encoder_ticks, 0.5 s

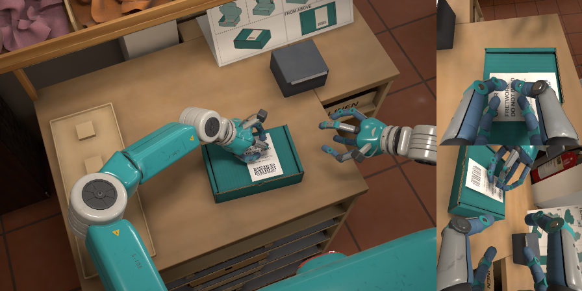R joints 23 56 -26 138 45 -55 99, 428 -166 165, 64 59 -50, 75 -61 25, 60, tips 0 -36 123, 37 0 123, 0 37 123, -37 0 123. L joints 88 35 -94 82 -53 38 -96, 491 -22 93, -4 -64 -77, -76 -48 44, 29, tips 0 14 123, 14 0 123, 0 -29 127, -27 0 127. Torso joints 467. Base. Camera -1 225 1168, 43 -13 -89, -33 -94 -2
2311,2690,1754,3623,2561,1418,3169,60,0,-36,123,37,0,123,0,37,123,-37,0,123,3051,2442,980,2980,1447,2480,951,29,0,14,123,14,0,123,0,-29,127,-27,0,127,467,0,0,2048

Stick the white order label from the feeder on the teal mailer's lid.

2311,2690,1754,3621,2562,1418,3168,60,0,-37,123,36,0,123,0,37,123,-37,0,123,3033,2434,972,2979,1441,2473,948,23,0,14,123,14,0,123,0,-22,127,-13,0,123,466,0,0,2048
